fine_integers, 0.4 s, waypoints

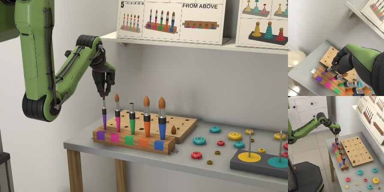R 435 -138 185, 0 0 -100, 100 6 0, 1, tips 16 39 124, 24 54 125, 6 56 125, -10 43 56. Base. Camera -969 -985 707, 85 42 -31, 43 -90 -3
43503,-13847,18518,21504,22869,25,51,1552,3933,12359,2417,5403,12539,573,5565,12501,-1009,4269,5593,0,0,0

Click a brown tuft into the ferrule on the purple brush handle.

43515,-13840,17949,21500,22834,87,0,1721,5383,11782,2210,4632,12249,543,4852,12133,-1005,4194,5630,1,-4,2
